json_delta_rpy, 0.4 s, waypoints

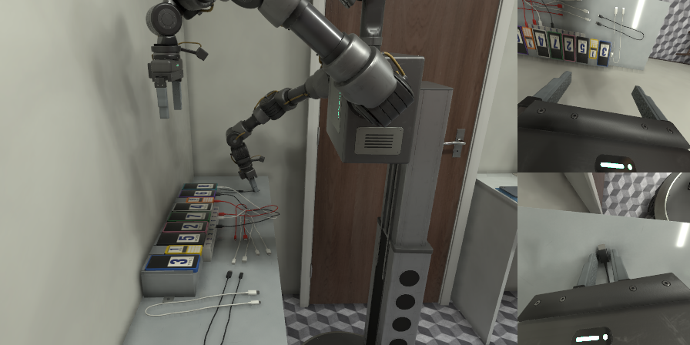R 413 -561 819, -32 -13 -94, -39 92 0, 25. L 572 183 1339, 0 0 -100, 0 100 0, 110. Base. Camera 299 1087 1502, 5 -94 -34, -100 -6 0

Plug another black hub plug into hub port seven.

{"right": {"position": {"x": 0.1, "y": -0.1, "z": -0.6}, "rotation": {"roll": 0.0, "pitch": 0.0, "yaw": 0.1}, "grip": 0.20}, "left": {"position": {"x": -0.2, "y": -0.1, "z": 0.1}}, "base": {"forward": 0.2, "left": 0.0, "turn_left": 0.0}}
